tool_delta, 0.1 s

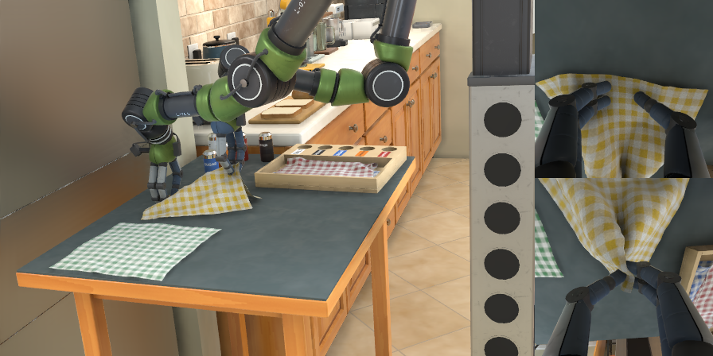R -121 438 1531, 0 100 0, 39 0 92, 0, tips 0 -5 142, 12 6 145, -12 8 145. L -280 509 1587, -2 100 -3, 37 3 93, 31, tips 0 23 144, 12 -25 146, -12 -26 146. Base. Camera 525, -3 29 96, 100 9 0

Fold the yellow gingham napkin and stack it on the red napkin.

R501500500t500508497i500493497m500491496 L500500500500500500509t500508502i500498500m500498500 B500500500
